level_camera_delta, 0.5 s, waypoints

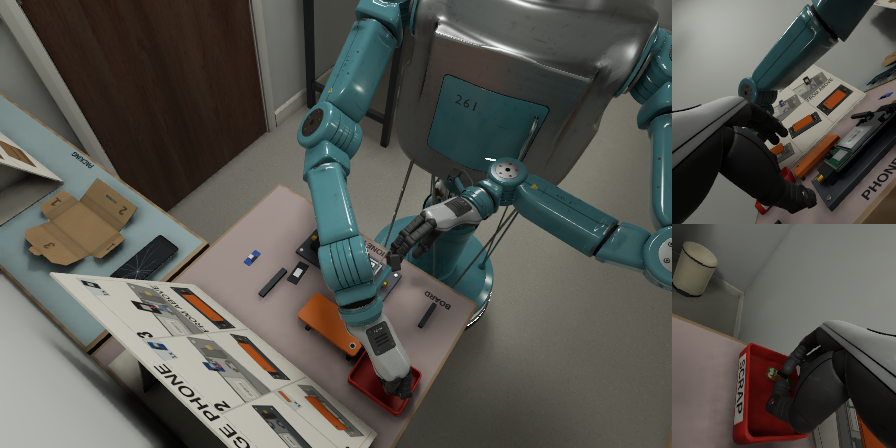R 99 712 202, 6 99 -12, 45 -14 -88, 3, tips 18 35 105, 18 62 108, 6 45 64. L 145 659 409, -55 73 -40, 59 68 43, 72, tips 15 -3 124, 21 -90 125, 4 -90 126. Base. Camera 739, 2 81 58, 100 -2 0

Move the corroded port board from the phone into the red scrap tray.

R501524499500500500497t500504498i500496498m500500500 L500500499500500499501t500500500i500500500m500500500 B500500500
